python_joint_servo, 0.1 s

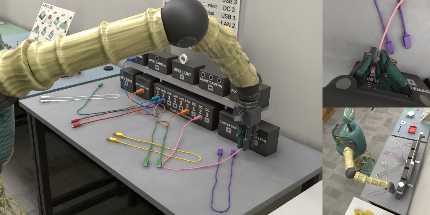R joints 127 51 20 88 -63 -50 21, 776 -561 54, 9 0 -100, 11 99 1, 11. Torso joints 644. Camera -378 -1266 751, 66 64 -39, 70 -71 1
arm.servo_j([2.220, 0.898, 0.347, 1.540, -1.100, -0.869, 0.358])
arm.gripper.move(0.011)
torso.move(0.644)

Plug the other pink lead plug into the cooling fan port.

arm.servo_j([2.214, 0.897, 0.352, 1.532, -1.099, -0.867, 0.355])
arm.gripper.move(0.000)
